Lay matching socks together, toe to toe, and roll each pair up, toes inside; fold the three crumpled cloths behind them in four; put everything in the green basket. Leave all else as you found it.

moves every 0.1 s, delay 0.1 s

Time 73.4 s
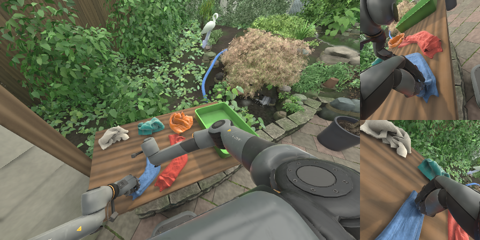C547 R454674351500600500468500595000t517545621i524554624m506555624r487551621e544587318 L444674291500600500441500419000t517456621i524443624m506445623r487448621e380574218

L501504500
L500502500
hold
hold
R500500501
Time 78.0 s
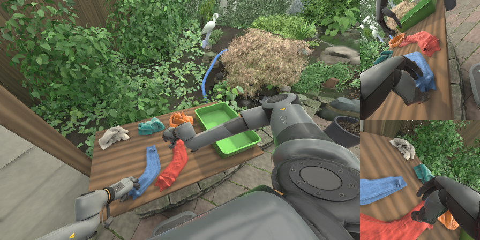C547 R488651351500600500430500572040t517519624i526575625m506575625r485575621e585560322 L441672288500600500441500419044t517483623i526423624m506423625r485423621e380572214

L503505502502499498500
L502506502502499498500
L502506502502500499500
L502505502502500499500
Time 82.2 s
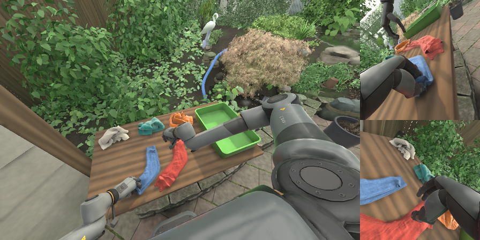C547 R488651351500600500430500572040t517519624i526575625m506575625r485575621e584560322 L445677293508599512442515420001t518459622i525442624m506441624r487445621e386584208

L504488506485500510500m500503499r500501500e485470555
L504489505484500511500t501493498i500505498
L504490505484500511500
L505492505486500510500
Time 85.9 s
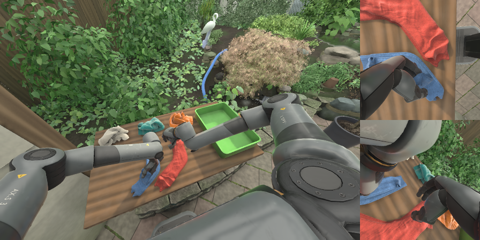C547 R488651351500600500430500572040t517519624i526575625m506575625r485575621e584560322 L457669309452555432468417455027t517475624i525431625m506431624r485431621e414573281

L501492503504500497500
L499492499506500496500t500502500i500498500m500498500r500498500
L498492497508500495500t500502500i500498500m500498500r500498500
L497492496509500494500t500502500
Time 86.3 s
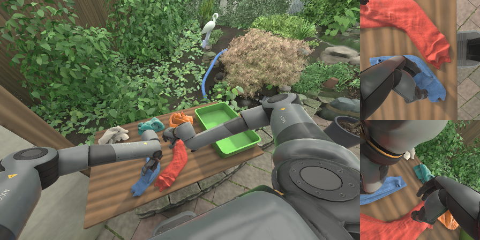C547 R488651351500600500430500572040t517519624i526575625m506575625r485575621e584560322 L458665310454562436464421450033t517478624i526429625m506428625r485428621e410571279

L496492494510500493500t500502500i500498500m500498500r500498500
L495492493511500492500m500499500
L495492493512500491500t500502500i500498500m500499500
L495493493513500491500i500499500m500499500
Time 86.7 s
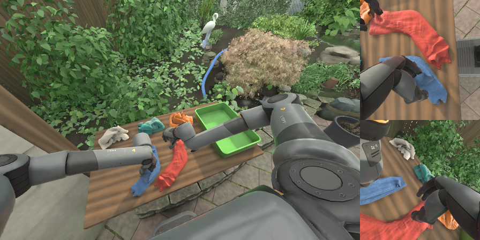C547 R488651351500600500430500572040t517519624i526575625m506575625r485575621e584560322 L457662309461575447456434438037t517480624i526427625m506426625r485426621e399567272

L495495493513500491500i500499500r500499500
L494497493513500490500t500501500m500499500e478495471
L494499492513500490500
L494500491513500491500
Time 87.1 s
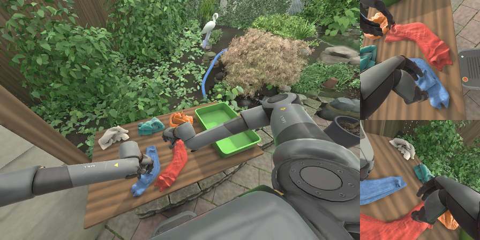C547 R488651351500600500430500572040t517519624i526575625m506575625r485575621e584560322 L455660307473589463448455427039t517481624i526425625m506425625r485425621e389565260

L494502491513500490500
L493504491514500490500
L493505491514500490500
L493505491514500490500
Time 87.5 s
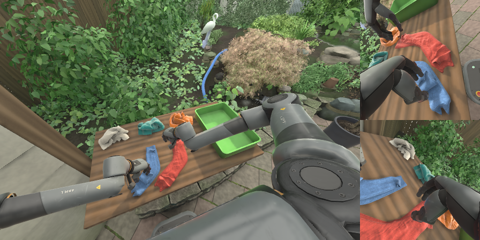C547 R488651351500600500430500572040t517519624i526575625m506575625r485575621e584560322 L453661304487598483443479421040t517481624i526425625m506425625r485425621e382567244

L493505491514500490500
L493505491512500492500
L494505493510500494500
L497503497506500496500
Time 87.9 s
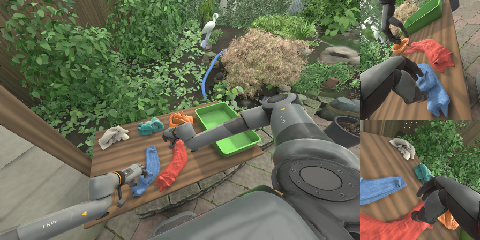C547 R488651351500600500430500572040t517519624i526575625m506575625r485575621e585560322 L451663300501600502442503419040t517481624i526425625m506425625r485425621e379571226

hold
hold
hold
hold
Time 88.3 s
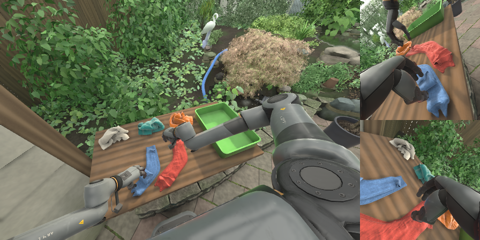C547 R488651351500600500430500572040t517519624i526575625m506575625r485575621e584560322 L450664300505600507442509419040t517481624i526425625m506425625r485425621e380573221

L498503495i500501500m500501500r500501500
L496506491499500501500t500499500m500501500
L494509489
L493511487499500501500r500502500
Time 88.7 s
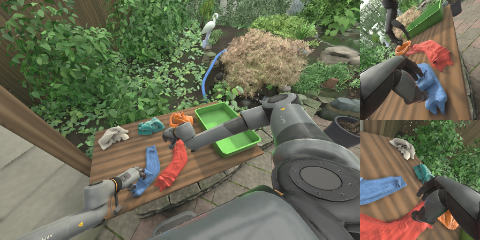C547 R488651351500600500430500572040t517519624i526575625m506575625r485575621e584560322 L449665298504600507442508419039t517481624i526426625m506426625r485425621e380574220

L492512486498500501500t500495500i500503500m500501500
L493512486t500498500i500502500m500502500
L495511489t500496500i500503500
L497510493t500501500i500500499
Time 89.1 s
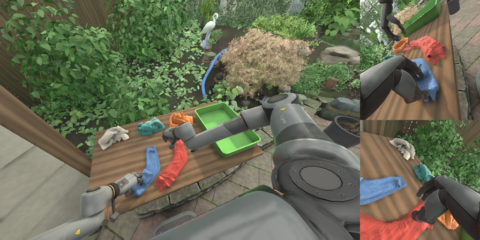C547 R488651351500600500430500572040t517519624i526575625m506575625r485575621e584560322 L446670292503600505442506419034t517478624i526428625m506427625r485427621e380574216

L498509497i500499500
L499508499i500499500
L500508500499500501500
L501507500
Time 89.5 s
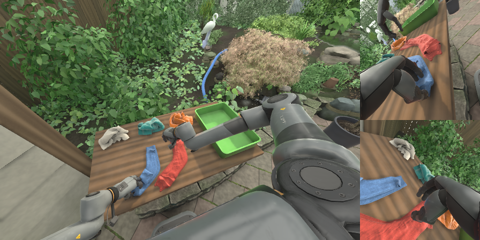C547 R488651351500600500430500572040t517519624i526575625m506575625r485575621e584560322 L445674290503600505442506419034t517479624i526428625m506428625r485427621e382577213

L501506500500500500500
L500506500
L499505500
L500504500
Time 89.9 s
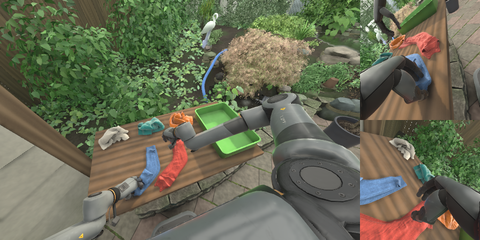C547 R488651351500600500430500572040t517519624i526575625m506575625r485575621e584560322 L445677290503600504442505419035t517479624i526428625m506428625r485427621e382579214

hold
hold
Lt501497500i500503500m500503500r500503500
L500502501501500499500t501495500i500502500m500501500r501506500
Lt501490498i500505499m500502499
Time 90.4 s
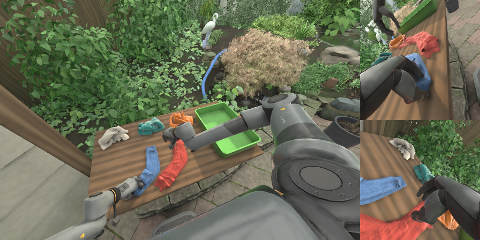C547 R488651351500600500430500572040t517519624i526575625m506575625r485575621e584560322 L445678290503600504442505419034t516479624i526428625m506428625r485428621e383579214

L501502501502500499500t501486497i499507498m500503499r500505500
Lt501488497m500504499
L501500502502500498500r500502500
L501500502502500498500t500496500i500503500m500503500r500502500
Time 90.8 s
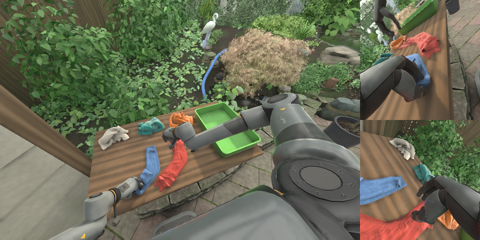C547 R488651351500600500430500572040t517519624i526575625m506575625r485575621e584560322 L446678291504600506442507419017t517467621i525435623m506432624r486434621e384581213

L501500501502500499500t500497500r500502500
L501499501502500499500i500503500m500502500r500503500
L501500502502500499500t500497500i500503500m500503500r500503500
L501500502502500499500t500497500i500503500m500503500r500503500
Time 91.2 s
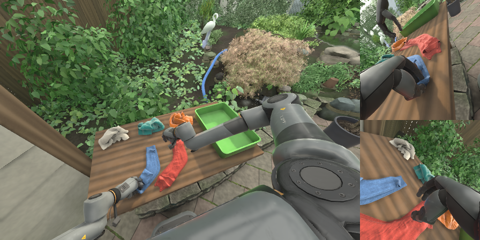C547 R488651351500600500430500572040t517519624i526575625m506575625r485575621e584560322 L446678292506599509442511419010t518462621i525438623m506435624r486437621e385582210

L501500501m500503500
L501500500501500499500t500496499i500503500m500503500r500503500
Lm500503500r500503500
Lt500497499i500503499r500503500
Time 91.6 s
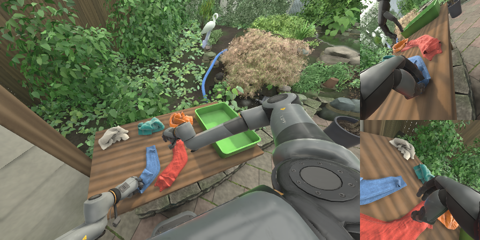C547 R488651351500600500430500572040t517519624i526575625m506575625r485575621e584560322 L447678292508599511442514420004t518460621i525441623m506438624r486440621e386584209

Lt501497499i500503499m500503499r500503500
Li500503499
hold
Lm500501500
Lt500497499i500503499
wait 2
L502496502496500503500
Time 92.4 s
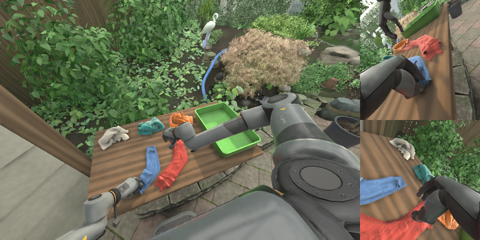C547 R488651351500600500430500572040t517519624i526575625m506575625r485575621e584560322 L447678292508599511442514420000t517458620i524442623m506441623r487444621e386584209

L503491504492500506500
L502488505489500508500
L502488504486500509500
L502488503485499510500e493473549
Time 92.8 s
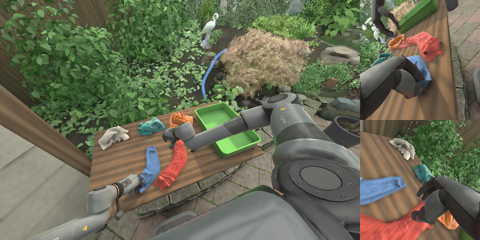C547 R488651351500600500430500572040t517519624i526575625m506575625r485575621e585560322 L447674293499600499442499419000t517458620i524442623m506441623r487444621e382577220

L503488503486500510500
L504490504487500509500t501496499
L506492506487500509500
L506493508488500508500i500503499
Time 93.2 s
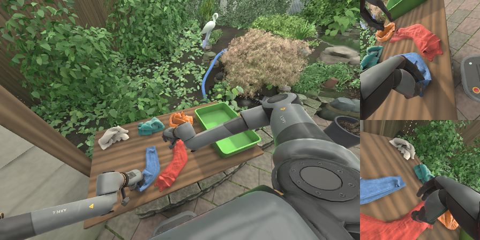C547 R488651351500600500430500572040t517519624i526575625m506575625r485575621e584560322 L448670294485597479444474421000t517458621i524442623m506441623r487444621e380568239

L507493509489500508500i500504499m500501500r500501500
L508494510489500508500
L508495510489500507500m500502500
L508497510490500507500
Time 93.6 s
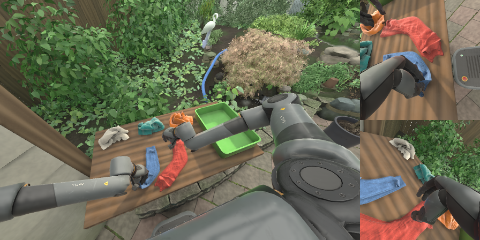C547 R488651351500600500430500572040t517519624i526575625m506575625r485575621e584560322 L451667297473589463448454428000t517458621i524443623m506442624r487445621e385565254

L508499510490500507500
L508500510489500508500t501495499
L507502510489500508500i500504499r500501500
L507504510489500508500
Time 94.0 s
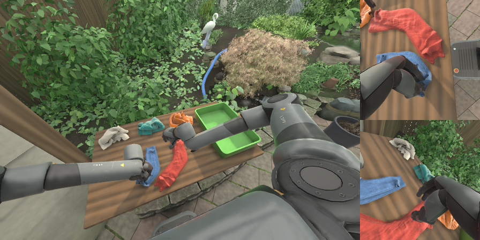C547 R488651351500600500430500572040t517519624i526575625m506575625r485575621e585560322 L453667301464578449455438436000t517458621i524443623m506442624r487445621e394566266

L508506510490500507500i500505499m500502499
L508506510490500507500t501495498r500501500e528506522
L506506509491500507500t501494498e528506520
L505505507492500506500i500505498
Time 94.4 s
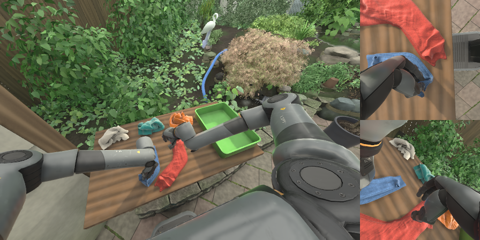C547 R488651351500600500430500572040t517519624i526575625m506575625r485575621e584560322 L456669305456565438462424447000t517458621i524443624m506443623r487446621e405568277

L505504505494500504500
L503502503497500502500m500502500
hold
hold
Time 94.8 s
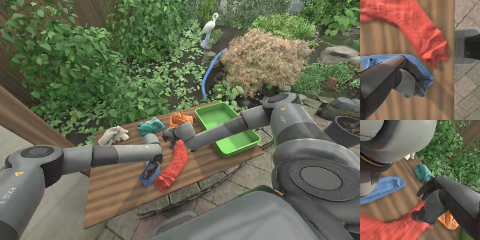C547 R488651351500600500430500572040t517519624i526575625m506575625r485575621e584560322 L457670307452557433467418454000t517458621i524443624m506443624r487446621e413571281

L500501501504500498500
L501501502507500496500
L502501502509500494500t500497499i500503499m500500499r500499500
L502501503510500492500t500504501i500499500m500497500r500495500
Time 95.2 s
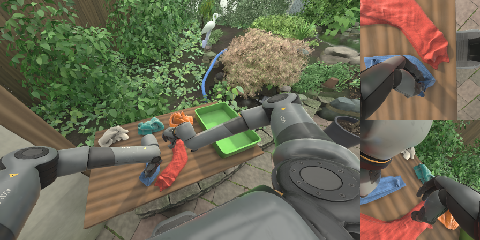C547 R488651351500600500430500572040t517519624i526575625m506575625r485575621e584560322 L458670308455563437463423448000t517458621i524443624m506444624r487446621e411570280

L502502503511500491500t499510502i500495501m500494501r499492500
L502502503513500491500t499510502m500495501
L502502503513500491500t500511502i501493501m500494501r499492500
L502502504512500492500t500505500i500497500m500498500r500497500
